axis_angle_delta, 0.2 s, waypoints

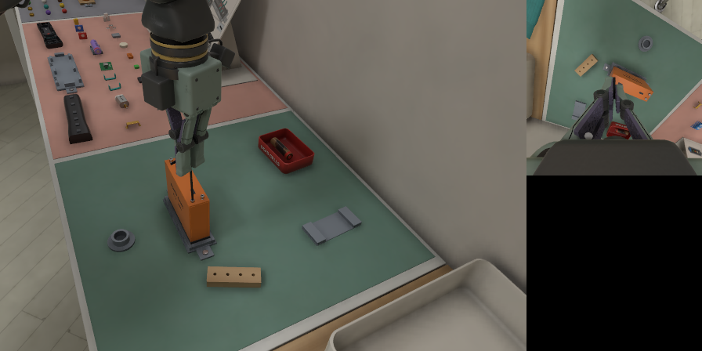R 635 -47 192, 0 -3 -100, -41 91 -2, 2. Base. Camera 499 -463 551, 40 63 -66, 88 -47 9

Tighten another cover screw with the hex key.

position: 0.1 0.3 -0.1; rotation: 0.00 0.00 -1.00 29.0; gripper: 0.0
base: 0.0 0.0 0.0
